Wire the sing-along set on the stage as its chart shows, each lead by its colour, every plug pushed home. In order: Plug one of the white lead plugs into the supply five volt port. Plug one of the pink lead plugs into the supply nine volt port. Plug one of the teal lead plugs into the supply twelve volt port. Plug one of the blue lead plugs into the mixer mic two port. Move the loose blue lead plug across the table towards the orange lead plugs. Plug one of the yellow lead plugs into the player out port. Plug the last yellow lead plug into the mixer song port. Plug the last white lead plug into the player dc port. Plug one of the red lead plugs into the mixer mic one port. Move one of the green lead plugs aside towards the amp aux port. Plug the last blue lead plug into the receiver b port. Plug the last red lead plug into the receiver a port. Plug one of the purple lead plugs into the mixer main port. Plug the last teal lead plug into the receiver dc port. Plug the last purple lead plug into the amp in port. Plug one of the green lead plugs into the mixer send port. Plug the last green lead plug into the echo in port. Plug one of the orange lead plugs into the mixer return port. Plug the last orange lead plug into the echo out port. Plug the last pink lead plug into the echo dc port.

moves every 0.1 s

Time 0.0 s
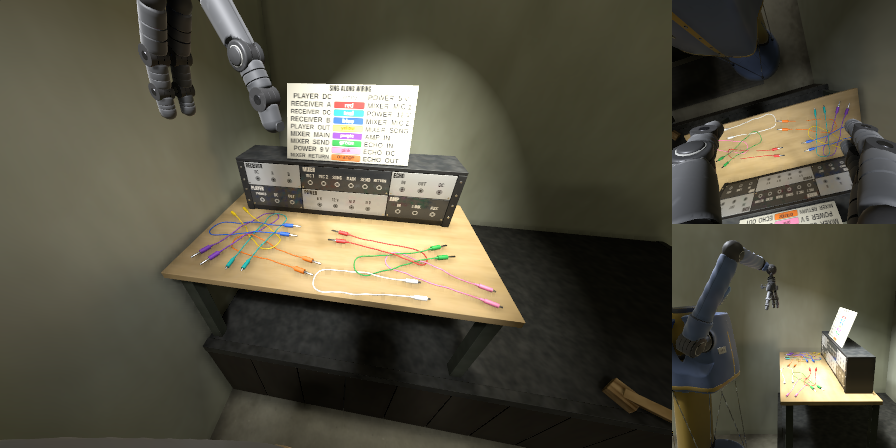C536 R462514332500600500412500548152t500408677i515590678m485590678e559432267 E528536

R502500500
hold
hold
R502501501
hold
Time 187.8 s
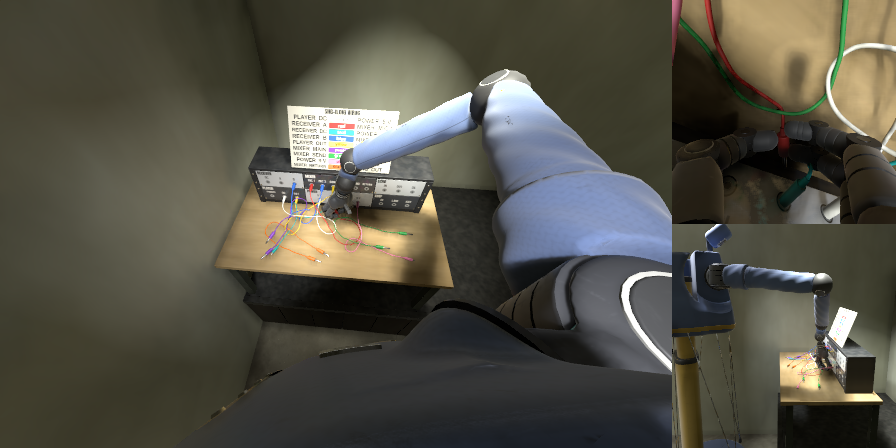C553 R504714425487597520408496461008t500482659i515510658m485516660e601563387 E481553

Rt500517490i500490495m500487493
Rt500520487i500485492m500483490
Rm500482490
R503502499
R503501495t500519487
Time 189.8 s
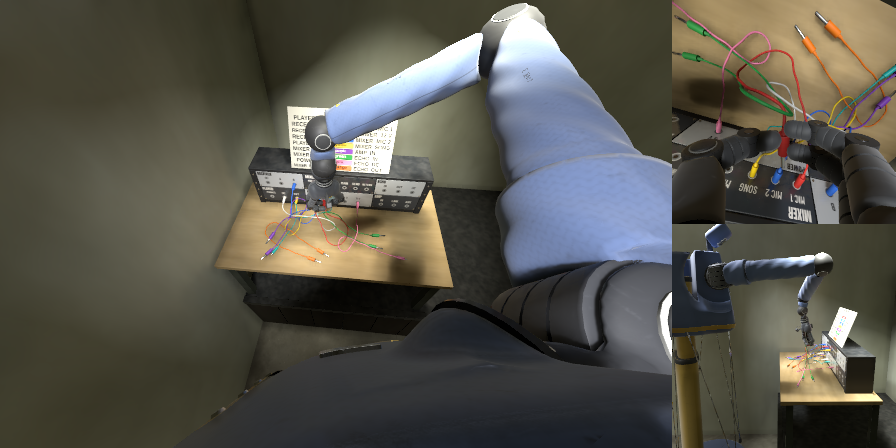C553 R489670399499597524401503484004t500485659i515509659m485515661e591537389 E481553

R454491501500509497500e426495512
R453496504500508497500t500520486i500484491m500481489e429498509
R453501504500507498500t500517489i500487493m500484491e430503506
R453501504501507498500t500516490i500488494m500485492e432503503
R454501505501507498500t500517489i500487493m500484491e433505500
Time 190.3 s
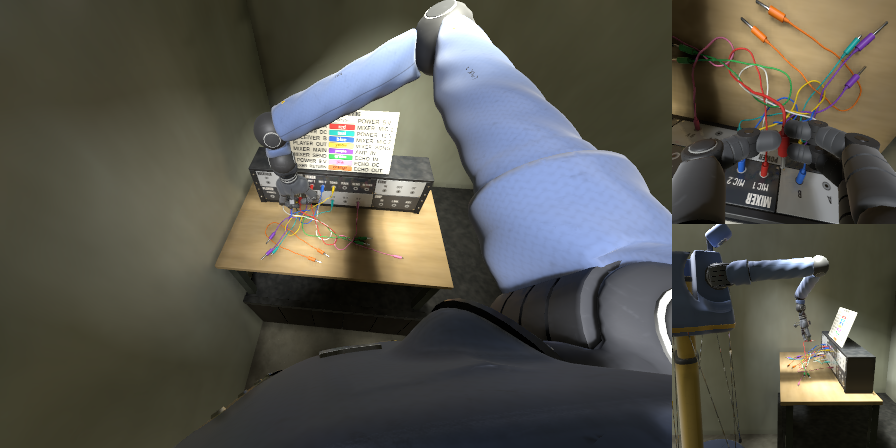C553 R464669402507597524400508499004t500485659i515509660m485515661e560537393 E481553

R453502506501506498500t500516490i500488493m500485492e431502496
R455504510500506498500e428491491
R457507515501506498500t500517489i500487493m500484491e431495489
R464511520501505499500e445508491
R475515523500503500500t500519487i500485491m500482489e458516493
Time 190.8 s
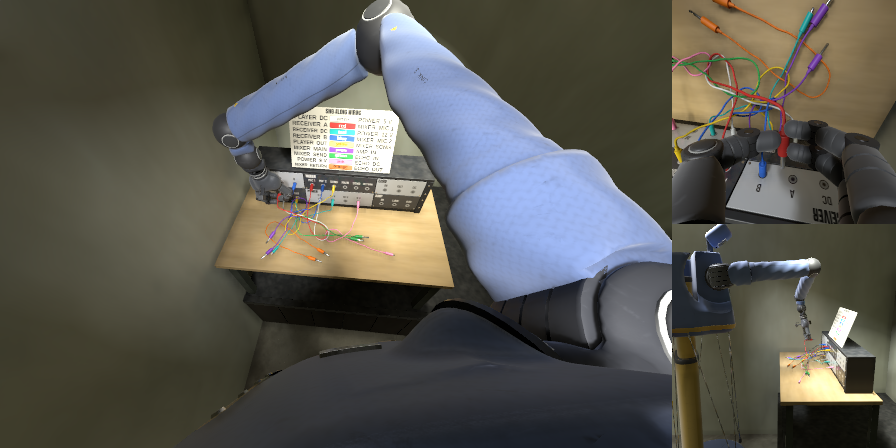C553 R443672410514596523401512509004t500485659i515509660m485515662e531536390 E481553

R487515526500502500500t500521486i500484490m500481488e471518495
R495513526t500522485i500483490m500480488e479515496
R500511522
R501508518
R502507513t500520486m500481489
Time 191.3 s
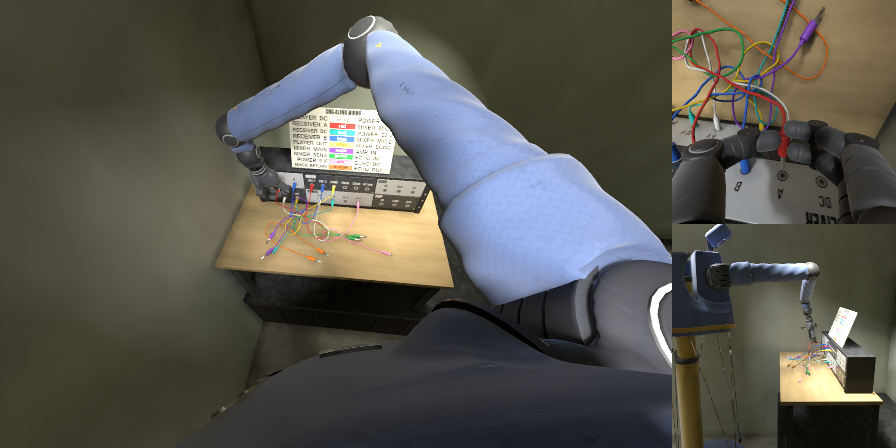C553 R440678421514596522401512510004t500485659i515509660m485515662e524541389 E481553

R502505509t500517488i500486492m500483490
R502503504t500516489i500488493m500484491
hold
hold
hold
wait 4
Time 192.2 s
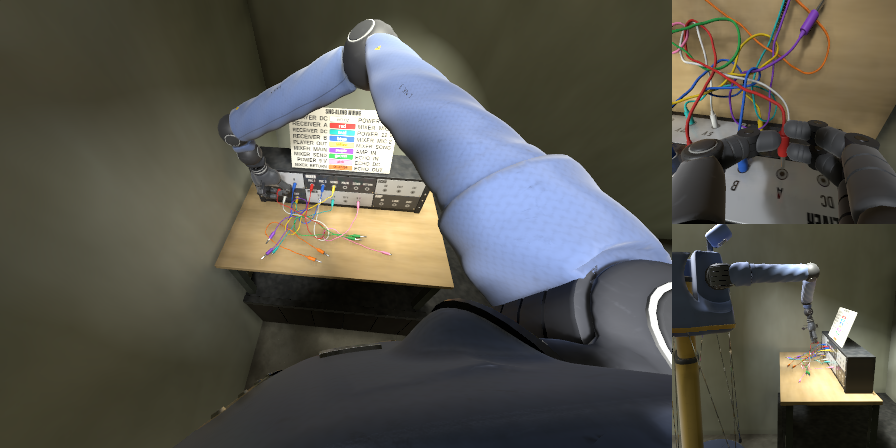C553 R440679423514596523401512510004t500485659i515509660m485515662e524543389 E481553

R502499502497501501500
R502498504493503501500
R501498505492503501500
R501499504493502501500
R501499504
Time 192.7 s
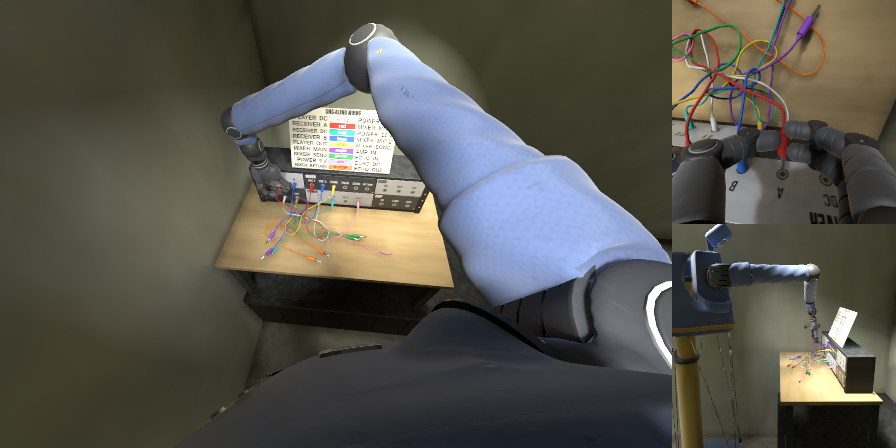C553 R440679425513598513401512512004t500485659i515509660m485515662e525544390 E481553

R502500505
R502500505
R503500506
R502500507
R502500508
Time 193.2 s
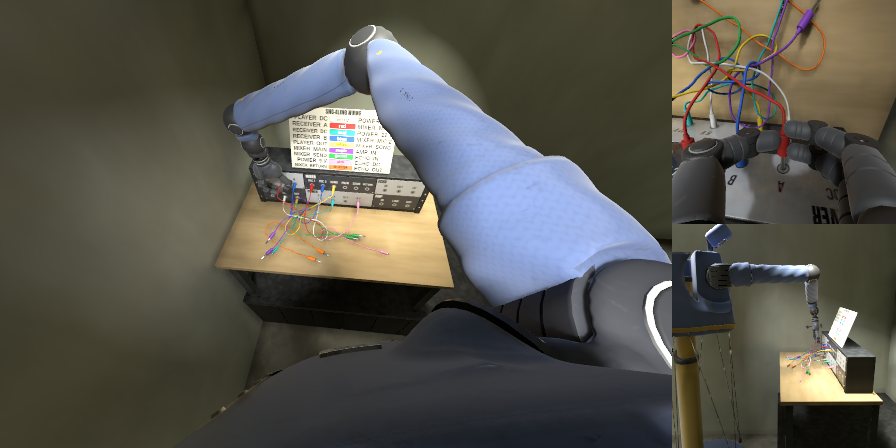C553 R440679428513598512401511512004t500485659i515509660m485515662e525545390 E481553

R503500509t500517489i500487493
R503500509
Rt500518488i500486492m500483490
Rt500520486i500484490m500481489
Rt500522485i500483490m500480488
hold
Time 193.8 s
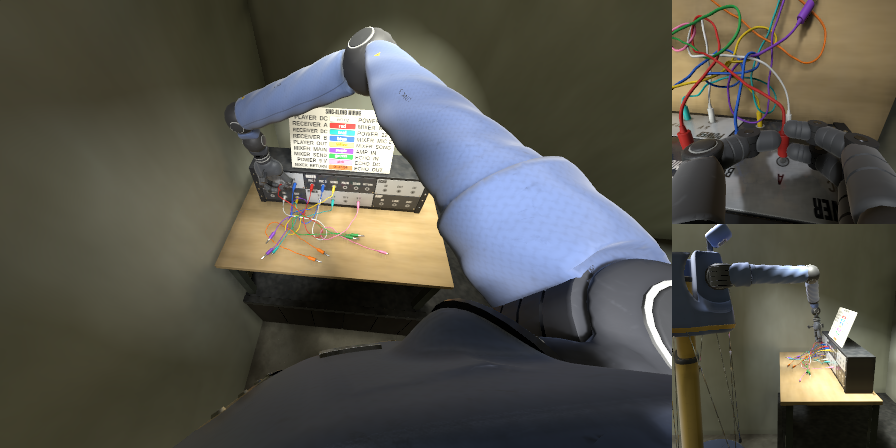C553 R440679431513598512401512512004t500485659i515509660m485515662e524546390 E481553

R502500502i500483489
R502500506t500522484m500479488
R503499509
R503499511
R504499514
